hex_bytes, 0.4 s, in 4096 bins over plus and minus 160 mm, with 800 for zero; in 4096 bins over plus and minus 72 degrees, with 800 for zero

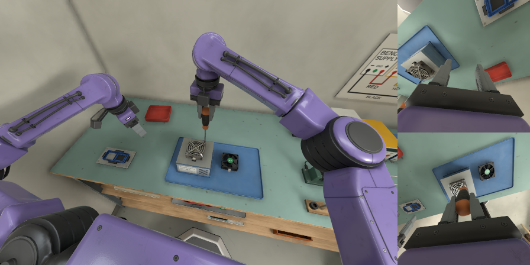R 26 354 380, 1 100 1, 95 -1 -31, 29. L -247 436 390, 16 98 13, -63 0 77, 56. Base. Head 16 50. Camera 648, 0 77 64, 100 0 0

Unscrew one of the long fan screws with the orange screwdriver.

80480880B808803467CD7800800800800800800667800800800800800
